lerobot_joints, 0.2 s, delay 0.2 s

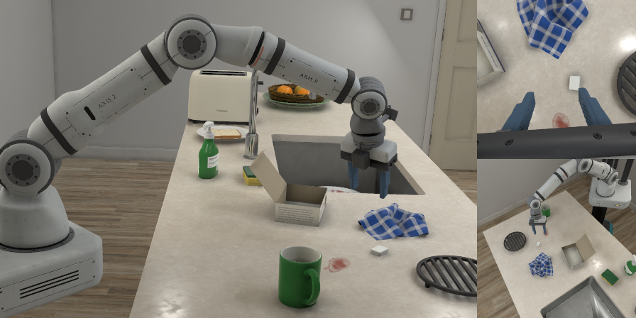R joints 41 47 65 19 59 123, 641 -418 152, 31 10 -95, 14 -99 -6, 60. Torso joints 565. Camera -575 -1194 621, 69 67 -28, 70 -71 4
{"j1.pos": 40.7, "j2.pos": 46.9, "j3.pos": 65.2, "j4.pos": 18.9, "j5.pos": 59.1, "j6.pos": 123.3, "grip.pos": 55, "t1.pos": 564.8}

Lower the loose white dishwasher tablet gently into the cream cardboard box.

{"j1.pos": 41.6, "j2.pos": 52.4, "j3.pos": 62.3, "j4.pos": 15.3, "j5.pos": 52.4, "j6.pos": 130.1, "grip.pos": 55, "t1.pos": 564.9}
